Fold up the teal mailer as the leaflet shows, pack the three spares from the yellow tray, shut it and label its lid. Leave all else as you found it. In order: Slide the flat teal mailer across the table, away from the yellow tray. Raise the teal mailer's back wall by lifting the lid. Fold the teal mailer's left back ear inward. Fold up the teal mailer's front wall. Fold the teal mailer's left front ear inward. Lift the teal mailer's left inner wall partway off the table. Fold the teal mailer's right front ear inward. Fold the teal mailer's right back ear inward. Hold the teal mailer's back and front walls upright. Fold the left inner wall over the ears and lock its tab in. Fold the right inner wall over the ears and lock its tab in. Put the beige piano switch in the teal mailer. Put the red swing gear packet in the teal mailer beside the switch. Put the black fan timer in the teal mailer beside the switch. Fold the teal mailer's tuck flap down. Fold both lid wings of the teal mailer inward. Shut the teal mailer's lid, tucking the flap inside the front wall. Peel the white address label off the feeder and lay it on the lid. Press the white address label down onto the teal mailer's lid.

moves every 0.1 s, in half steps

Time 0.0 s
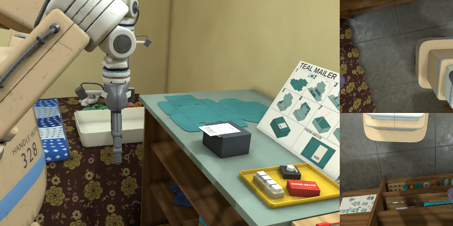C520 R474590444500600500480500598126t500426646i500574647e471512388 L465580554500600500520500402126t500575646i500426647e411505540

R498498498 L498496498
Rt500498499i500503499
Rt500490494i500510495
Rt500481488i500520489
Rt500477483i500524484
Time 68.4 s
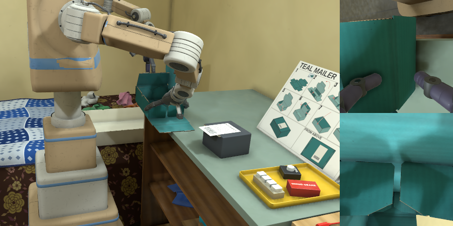C520 R503619595474561574406500466126t500417640i500582641e511544496 L484604651517584448474554580040t500531646i500474645e423526706

Rt500506503i500488505 L508524467467500490500i500496501
Ri500487505 L504512482485500494500i500492502
Li500491503
L499498496i500491503
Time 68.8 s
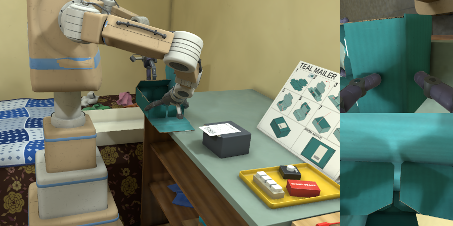C520 R503619595474561574406500466126t500417640i500581641e511544496 L486607646521574436477567571042t500531646i500472646e421532707

Rt500506503 Li500492502
Ri500487505 Li500493501
hold
Ri500486506 L498502498500500500500i500496501
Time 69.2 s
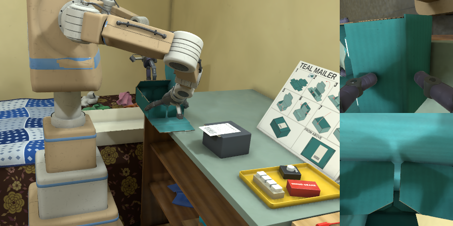C520 R503619595473561574406500466126t500417640i500581641e511544496 L486607646521574436477567571046t500531646i500468647e421532707

L499504496498498500500
Rt500506503 L501508494i500498501
Ri500486506 L501508492498500498500i500499501
Ri500485506 L501508492496500497500
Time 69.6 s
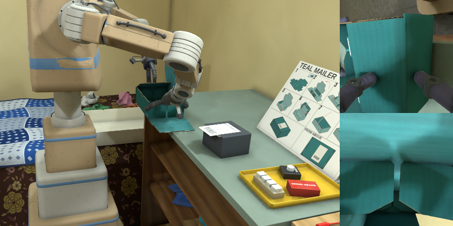C520 R503619595473561574406500466126t500418641i500581642e511544496 L486609645522573435478569569047t500531646i500467647e421534707

Rt500507503 L501508492i500501500
L501508492
L501508492502500500500i500502500
Ri500484506 L501510492i500502500
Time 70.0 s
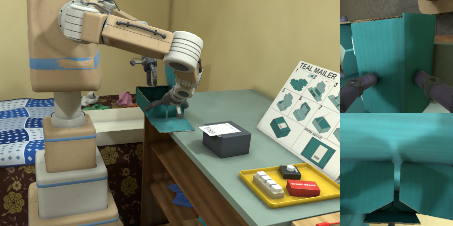C520 R503619595473561574406500466126t500418641i500580642e511544496 L487611644522572435477569569047t500531646i500468647e422535707

L501508490512500504500
L502506486523500507500
L502506484529500510500t500498500i500504499e550468474
L502508484529500510500t500494499i500509498e554468471
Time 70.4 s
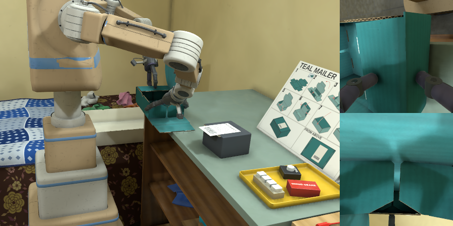C520 R503619595473561574406500466126t500418641i500580642e511544496 L487613643518583447474556579046t500532646i500469646e427532704

L502508484529500510500e553478467
L502510484529500510500i500507499e554482461
L504510484529500510500
L502512484527500510500i500502500
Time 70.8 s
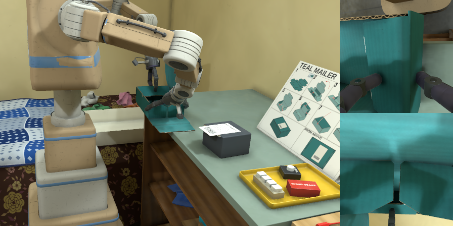C520 R503619595473561574406500466126t500418640i500580642e511543496 L488615642512593466470536588040t500531645i500474645e438526696

L502514484527500510500t500497500i500499501
L502512486525502509500t500497500i500497501
L502512486523502509500t500497500
L499508490516500504500t500495499
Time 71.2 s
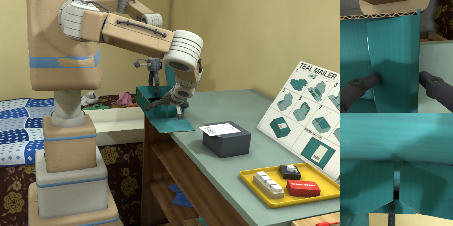C520 R503619595473561574406500466126t500418641i500580642e511543496 L488617640505598483469518593047t500535646i500471646e447524686

L499502494t500492499i500504500
Lt500486498i500507499
Lt500486497i500508498
Li500509498
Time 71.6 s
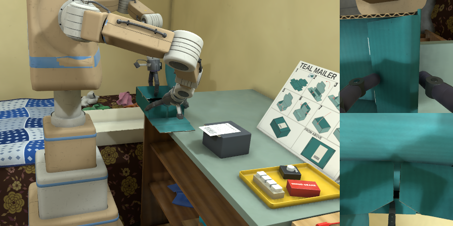C520 R503619595473561574406500466126t500418640i500580642e511543496 L488617641506599484469517594044t500533646i500472646e448523685

Lt500489498i500508499
Lt500491498i500504499
Lt500492499i500501500
L499500494500500500500
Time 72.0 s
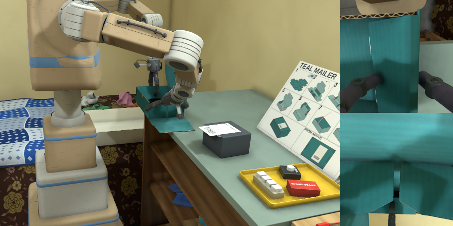C520 R503619595473561574406500466126t500418640i500580642e511543496 L488617641506599484469517594043t500533646i500474646e448524685

L499502494506500503500t500487497i500505499
L499508492515500506500t500482496i500512497
L501510492521500507500i500512497
L501510490521500507500t500486497
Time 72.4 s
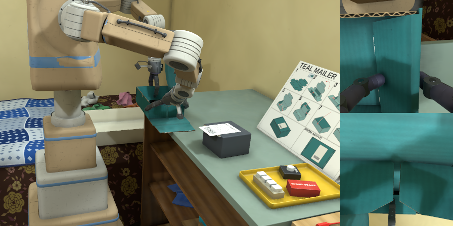C520 R503619594473561574406500466126t500418640i500580642e511543496 L488619641501600497468504595033t500529645i500479645e453523678

Rt500506503i500483506 L499510492512500504500i500507499
L499508496504500501500i500504499
L496506499t500486497i500502500
L496504499t500486496
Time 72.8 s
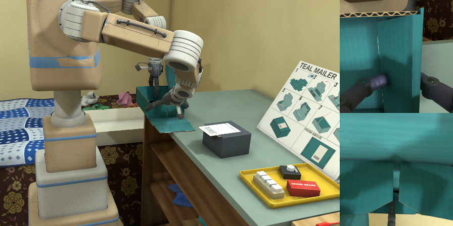C520 R503619594473561574406500466126t500417640i500580642e511543496 L488620642500600501468499595028t500527645i500482644e455523674

L496504499
L496504499
L496504499i500503499
L496504499t500491498
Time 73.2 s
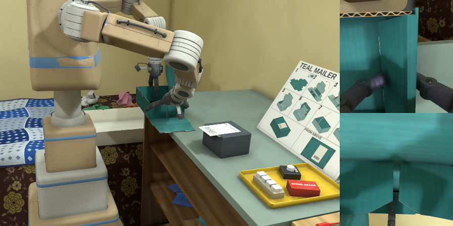C520 R503619594473561574406500466126t500417640i500580642e511543496 L487620642500600501468499595025t500523643i500482644e455523675

L496504501t500487497i500508498
L496504501i500508499
L496504501t500488498i500508499
L496504501i500507499
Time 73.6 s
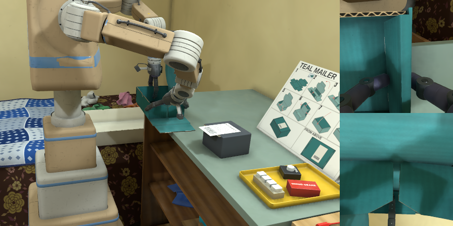C520 R503619594473561574406500466126t500417640i500580642e511543496 L487621644500600501468499595016t500518643i500486644e454524676

hold
Lt500488497i500508498
Li500508498
L499500496t500488496
